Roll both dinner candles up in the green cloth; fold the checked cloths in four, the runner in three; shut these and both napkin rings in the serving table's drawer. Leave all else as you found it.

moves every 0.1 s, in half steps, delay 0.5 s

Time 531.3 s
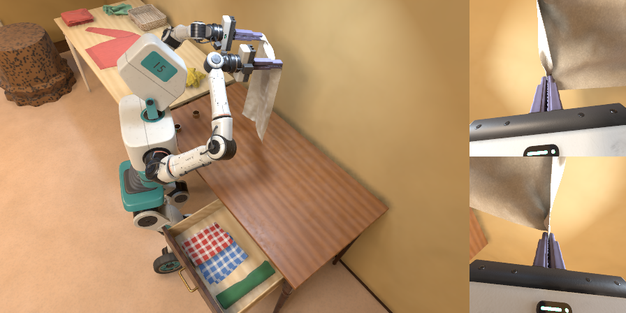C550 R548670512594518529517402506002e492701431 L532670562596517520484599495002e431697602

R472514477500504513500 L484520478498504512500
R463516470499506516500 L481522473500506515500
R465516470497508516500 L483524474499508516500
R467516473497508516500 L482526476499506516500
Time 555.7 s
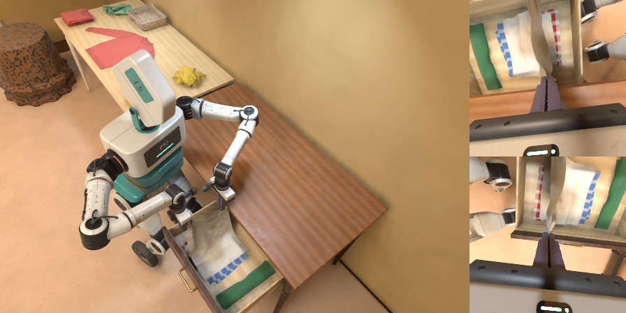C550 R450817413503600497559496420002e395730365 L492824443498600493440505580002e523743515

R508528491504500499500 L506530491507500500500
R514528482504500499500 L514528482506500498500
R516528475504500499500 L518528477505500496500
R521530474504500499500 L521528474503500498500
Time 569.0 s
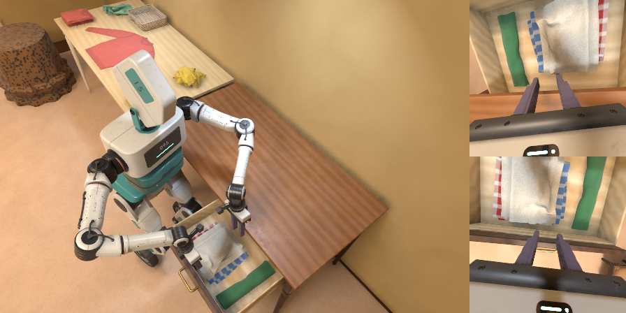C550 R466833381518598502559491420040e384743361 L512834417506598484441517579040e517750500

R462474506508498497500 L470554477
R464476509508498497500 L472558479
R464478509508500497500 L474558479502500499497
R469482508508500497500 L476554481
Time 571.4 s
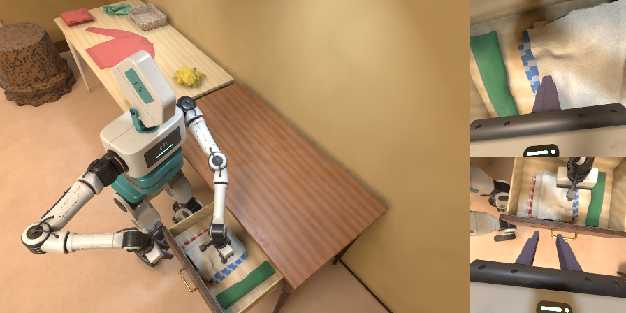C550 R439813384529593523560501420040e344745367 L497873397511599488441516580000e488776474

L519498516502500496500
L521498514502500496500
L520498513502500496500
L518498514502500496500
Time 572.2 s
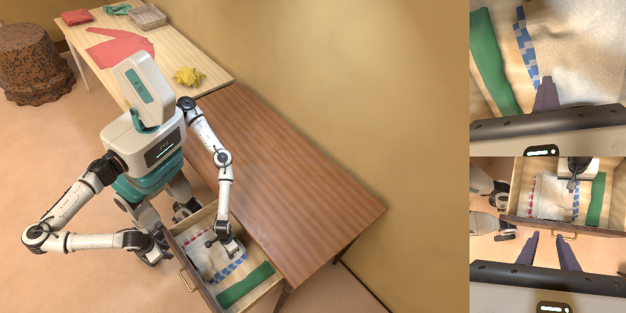C550 R439813384530593523560501420040e344745367 L506872403517598491442517580000e494774477

L517496512502500496500
L517496512502500496500
L516498511504500495500
L516500511504500495500
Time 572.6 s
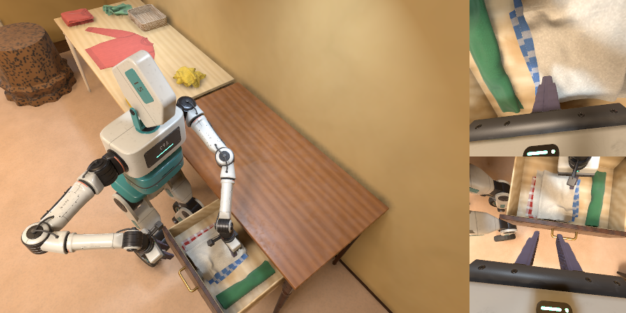C550 R439813384529593523560501420040e344746367 L510872406520598492442518580000e496773479

L517500510502500496500
L518500511501500494500
L518500511501500494500
L514500509502498496500
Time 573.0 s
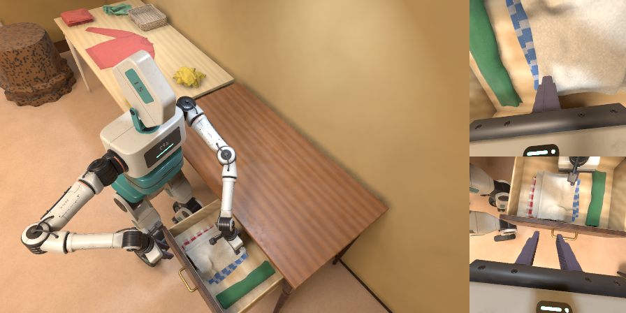C550 R439813384530593523560501420040e344746367 L513871409523597494442518580000e498772480

L509500506502500496500
L504500502
hold
hold
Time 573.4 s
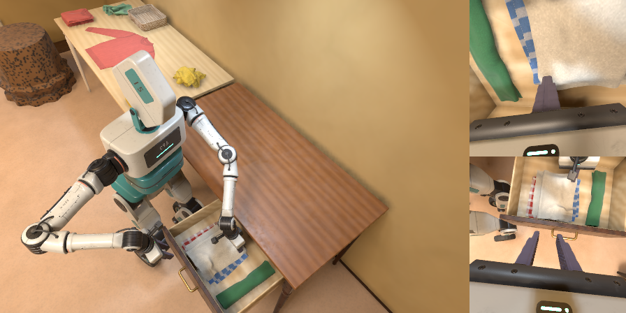C550 R439813384529593523560501420040e344746367 L517871411527596496443519580000e499772481

hold
hold
L500490500
L497478500
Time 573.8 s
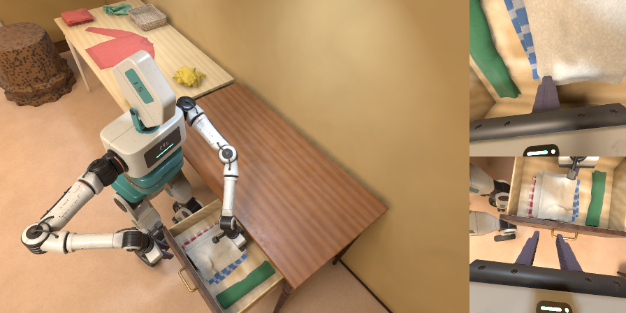C550 R439813384529593523560501420040e344746367 L519871412529596497444520580000e499771481

L496474498
L494476499501498502510
L488474504501498504508
L478472507500500507511
L464472515500500510500
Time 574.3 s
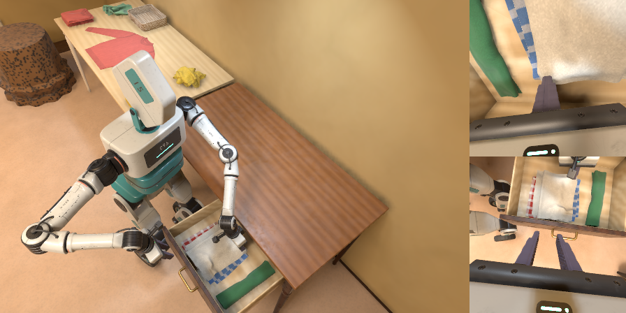C550 R439813384529593523560501420040e344746367 L519870412529596497444520580000e500771481

L452470519501500512510
L445472526502500513500
L440476527502500513511
L441482524502500513500
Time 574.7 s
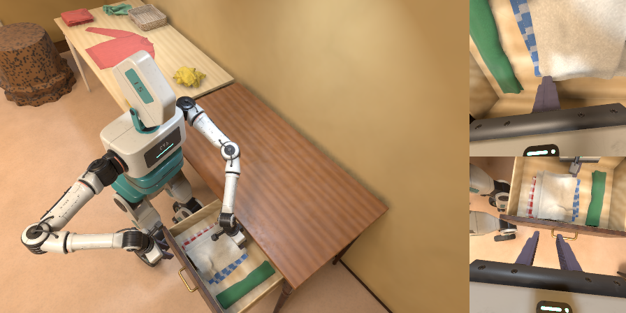C550 R439813384529593523560501420040e344746367 L517864413527596497443519580007e502767482

L442488523502500513500
L446496521501500512500
L452504519502500509504
L452510516502500509500
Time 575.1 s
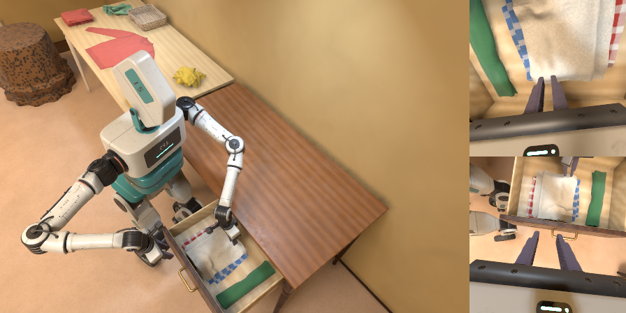C550 R439813384530593523560501420040e344746367 L506858417519598497442513580020e507762486

L450514517502500509500
L452520516502500509500
L452524516502500509504
L451530514502500509500
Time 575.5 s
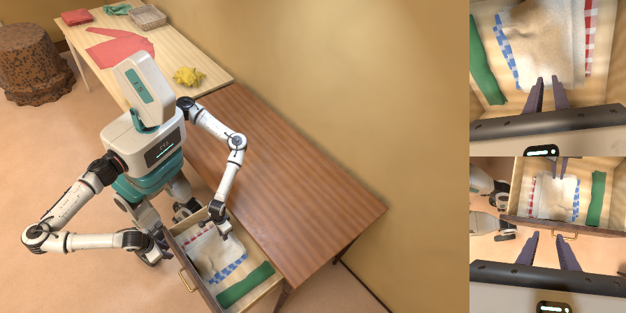C550 R439813384529593523560501420040e344746367 L494855422511599498441508580024e510760489

L457532512500500507500
L473520508501500504500
L490506503
hold
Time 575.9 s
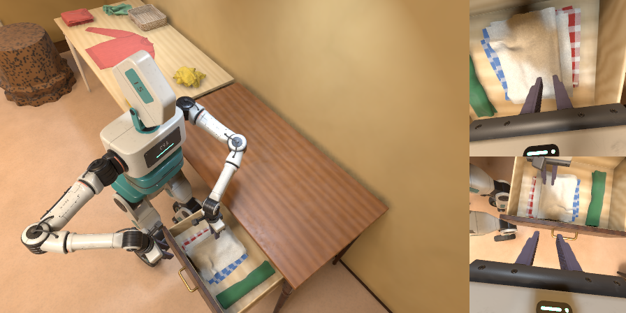C550 R439813384529593523560501420040e344746367 L484859426504600499440503580028e509762490

hold
L502516503
L502530503
L502532503
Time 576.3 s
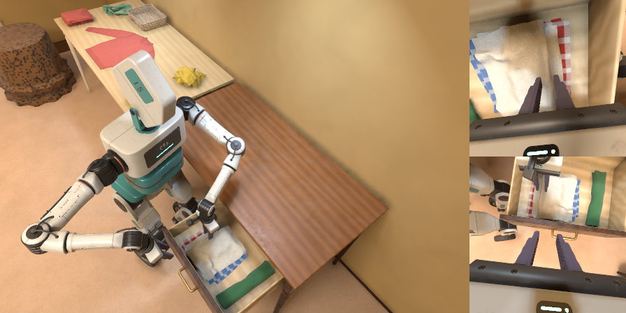C550 R439813384529593523560501420040e344746367 L476864428500600500440500580028e508767489

L504528502
L503524500
L500518500
L500512500
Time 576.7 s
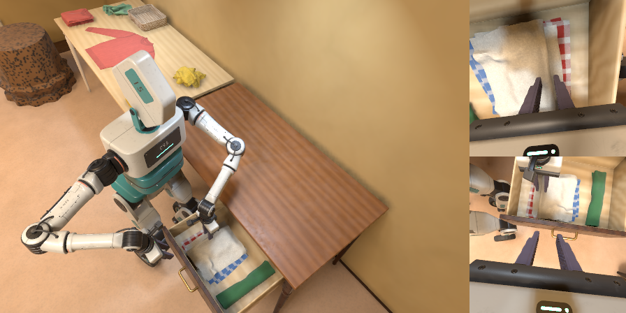C550 R439813384530593523560501420040e344746367 L476866428500600500440500580028e508768489

L500510500
L500510500
L500508500
L500504500
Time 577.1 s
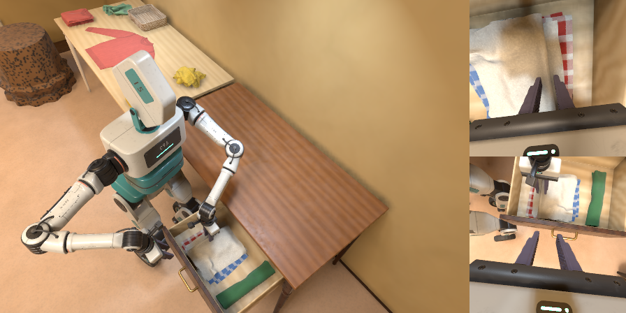C550 R439813384529593523560501420040e344746367 L477872428500600500440500580028e506771489

L500502500
L500502500
hold
hold
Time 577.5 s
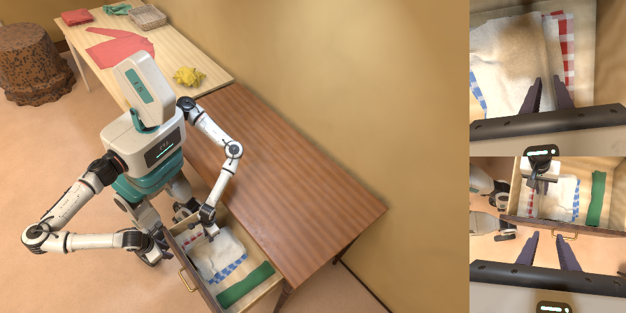C550 R439813384529593523560501420040e344746367 L477875429500600500440500580028e506773489

hold
hold
L500502500
L500504500
L500504500
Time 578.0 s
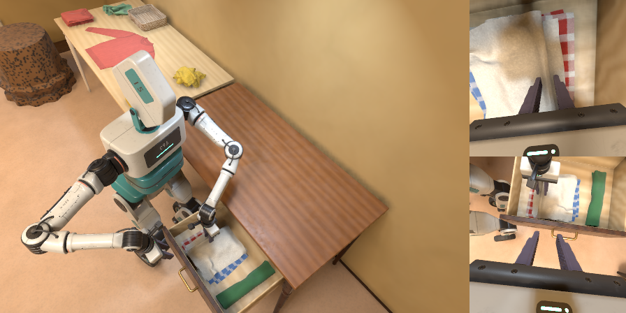C550 R439813384529593523560501420040e344746367 L477875429500600500440500580028e506773489

hold
L500502500
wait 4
L500500500500500500497
L502500499500500500505
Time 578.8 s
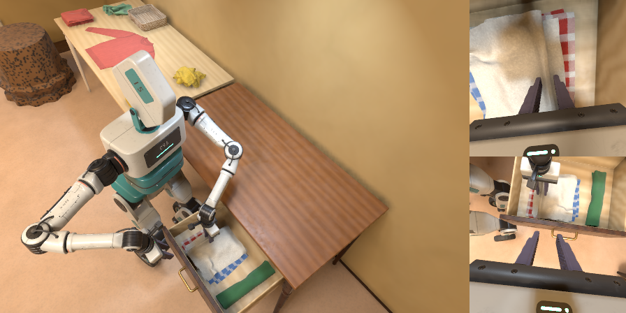C550 R439813384529593523560501420040e344746367 L477876428500600500440500580028e505774489

hold
L502502496501500502492
hold
L502500499
L502500499500500500497
L503502498
L502502496500500500497
hold
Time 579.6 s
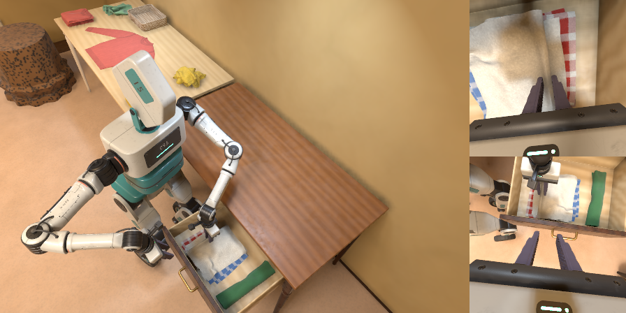C550 R439813384529593523560501420040e344746367 L477876428500600500440500580020e505774489

L502500499
L502500499500500500497
hold
hold
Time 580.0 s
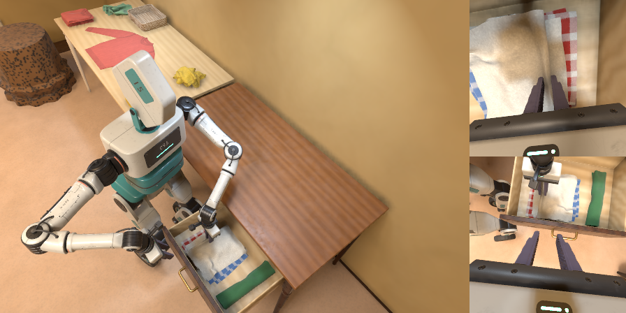C550 R439813384529593523560501420040e344746367 L478876428500600500440500580017e505774488

L502502499
hold
hold
L500500500500500500503
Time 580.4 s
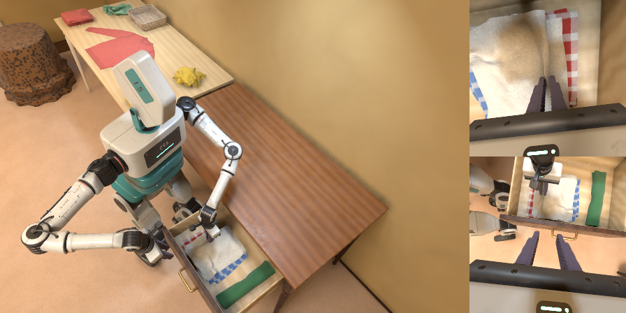C550 R439813384529593523560501420040e344746367 L478876427500600500440500580011e505774488

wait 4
L500502500500500500497
hold
hold
L502500499
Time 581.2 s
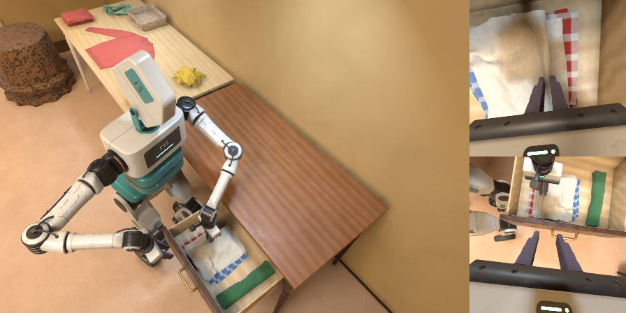C550 R439813384529593523560501420040e344746367 L478876427500600500440500580014e505774488

L500498497500500500497
hold
L502500499500500500497
hold
L500500500
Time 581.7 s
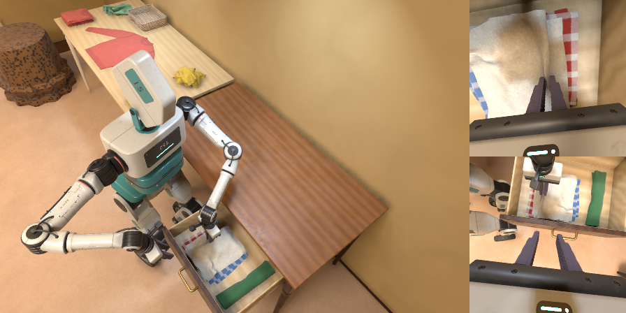C550 R439813384530593523560501420040e344746367 L478876427500600500440500580011e505774488

hold
hold
hold
hold
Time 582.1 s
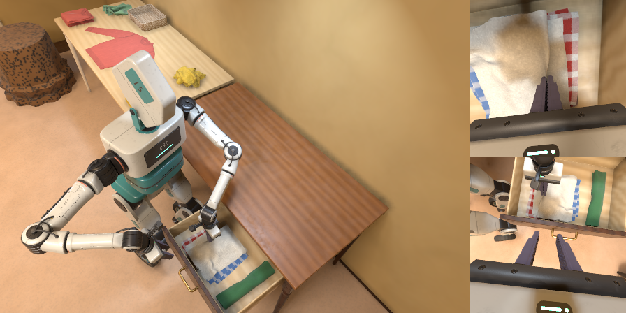C550 R439813384529593523560501420040e344746367 L478876427500600500440500580002e505774488

hold
L498496501e501490502
L498492504
L498492504
L498492504
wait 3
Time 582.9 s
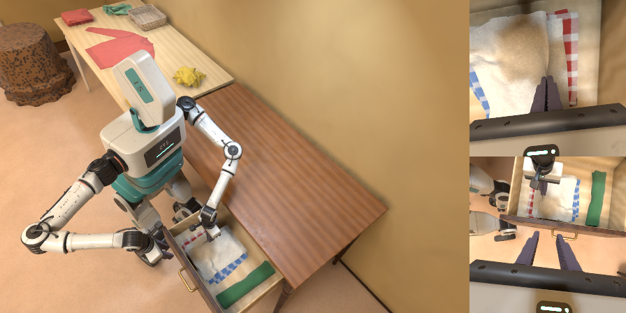C550 R439813384529593523560501420040e344745367 L478875427500600500440500580002e505773488

hold
L496500505
L495500506
L496500508
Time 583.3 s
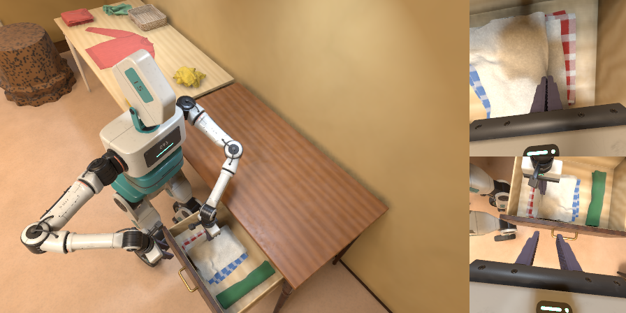C550 R439813384529593523560501420040e344745367 L478873428500600500440500580002e505772488

L494500509
L494502509
L494502509
L494500509
L494500509
L496500508
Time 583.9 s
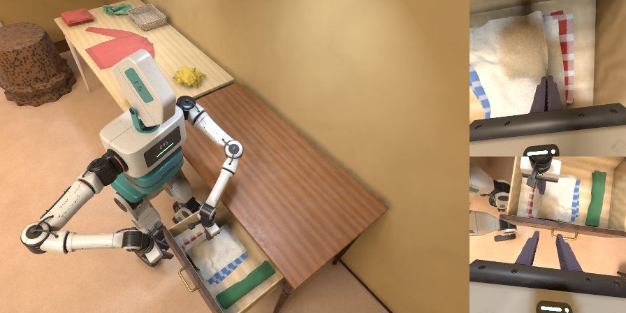C550 R439813384529593523560501420040e344745367 L477873429500600500440500580002e506772489

L496500508
L496500505
hold
hold
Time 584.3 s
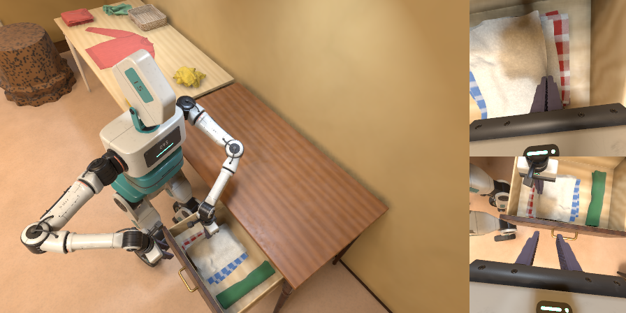C550 R439813384529593523560501420040e344745367 L476874431500600500440500580002e507772490

L500504503
L498506504
L498504504
L496502505500500500506
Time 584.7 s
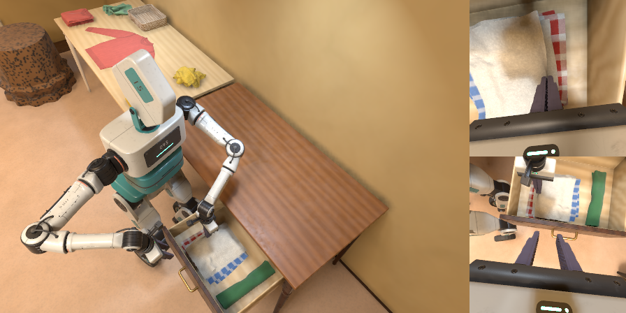C550 R439813384529593523560501420040e344745367 L475874432500600500440500580002e507771490

hold
L498500504500500500512
L498500504
L498500504500500500504
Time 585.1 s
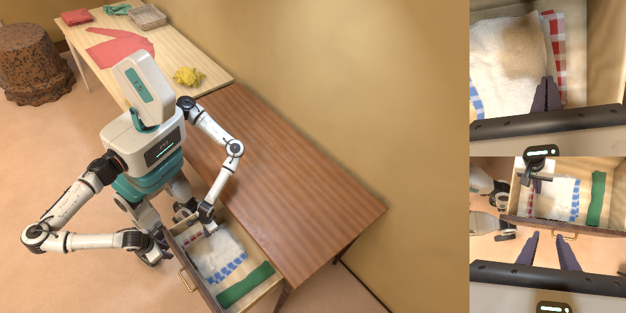C550 R439813384529593523560501420040e344745367 L474874433500600500440500580002e507772491

L496498505
L493498508500500500504
L492496509
L492494509
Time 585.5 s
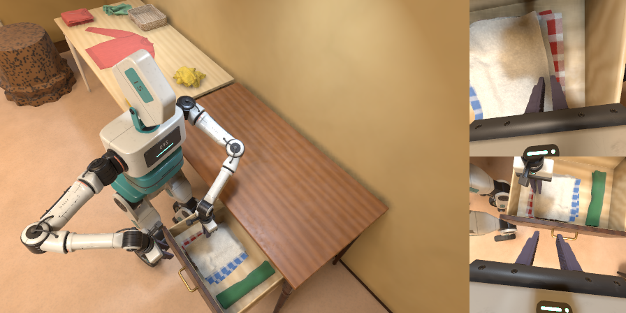C550 R439813384529593523560501420040e344745367 L474875434500600500440500580014e507772491

L495486506
L496478505
L498468504
L498460504500500500505
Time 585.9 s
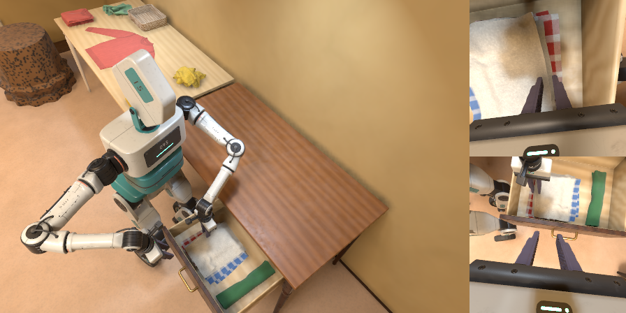C550 R439813384529593523560501420040e344745367 L473874435500600500440500580022e508772491

L500454503498500501500
L505448504497500502511
L510442507
L514438509498500504511
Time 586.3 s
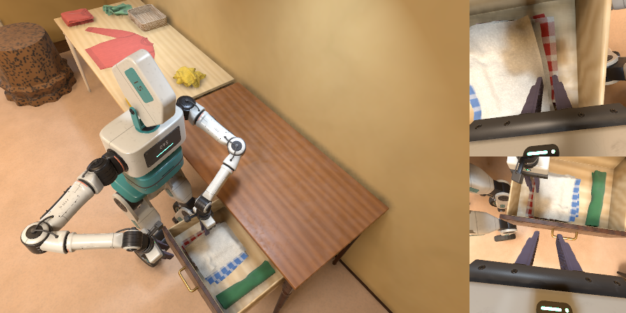C550 R439813384529593523560501420040e344745367 L472871436500600500440500580022e509770492

L518434511498502504500
L522430516498500504505
L523428518498500504500
L526428518498500504506e521454542
